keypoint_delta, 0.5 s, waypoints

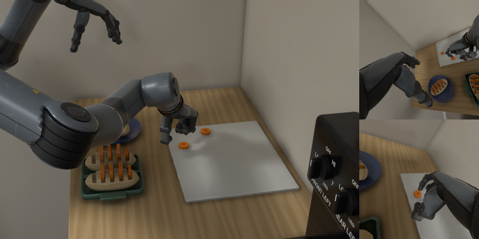R -12 683 1094, -10 99 4, 58 2 82, 21, tips 17 20 107, 26 72 109, 6 44 75, -13 40 67. L -213 450 1177, 0 100 0, -83 0 -56, 96, tips 17 13 122, 29 -106 123, 6 -107 125, -18 -107 121. Base. Camera 1637, 0 50 87, 100 0 0

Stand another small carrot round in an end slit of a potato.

R539533512474494528473495517t500500500i500499500m500500500r500500500 L500500500 B500500500
